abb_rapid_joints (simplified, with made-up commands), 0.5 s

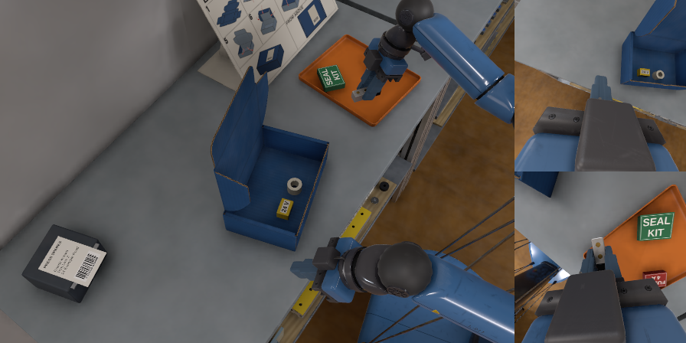R joints 26 -6 113 18 -99 -63, 421 -302 886, 25 22 -94, 66 -75 0, 20. L joints -1 -28 135 1 -63 0, 408 208 962, 69 -3 -72, -2 -100 2, 0. Torso joints 740. Base. Camera 323 530 1818, 23 -48 -85, -92 -38 -4
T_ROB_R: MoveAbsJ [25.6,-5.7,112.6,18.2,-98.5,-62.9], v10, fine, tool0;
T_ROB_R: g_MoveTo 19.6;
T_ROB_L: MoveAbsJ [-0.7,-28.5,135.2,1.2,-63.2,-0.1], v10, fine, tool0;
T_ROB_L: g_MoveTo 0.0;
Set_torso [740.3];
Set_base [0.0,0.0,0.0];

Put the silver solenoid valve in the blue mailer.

T_ROB_R: MoveAbsJ [3.0,-4.2,116.4,9.8,-95.0,-25.0], v300, fine, tool0;
T_ROB_R: g_MoveTo 13.1;
T_ROB_L: MoveAbsJ [-0.6,-28.5,135.2,1.2,-63.2,-0.2], v10, fine, tool0;
Set_base [0.1,0.2,0.0];
